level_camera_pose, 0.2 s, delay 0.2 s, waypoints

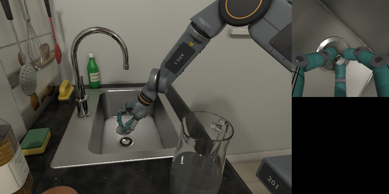R -78 423 568, -53 84 9, -27 -27 93, 15, tips 0 -16 146, 12 7 146, -15 9 147. Camera 1246, 1 45 89, 100 -3 0
R481606392447584509473473593015t500500500i500500500m500500500

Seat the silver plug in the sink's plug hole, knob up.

R486623406448585513480474594001t500518491i481489488m521485486
